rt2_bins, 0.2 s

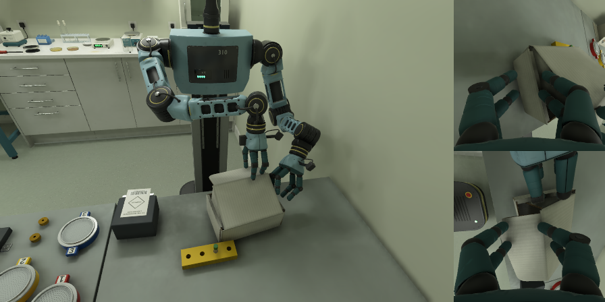R 482 102 955, 26 1 -97, 96 5 26, 44, tips 18 -40 131, 19 20 127, -19 44 131, -19 -39 131. L 538 187 891, 53 -48 -69, -7 -85 53, 36, tips 18 26 131, 19 -26 131, -19 -26 131, -19 24 131. Base. Camera 1041 -93 1469, -78 14 -60, 15 99 4

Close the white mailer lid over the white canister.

0 137 129 121 128 131 129 77 128 128 128 128 134 128 128 126 128 128 128 128 128 128 128 128 128 128 172 128 128 128 128 128 128 128 128 128 128 129 128 128 128 128
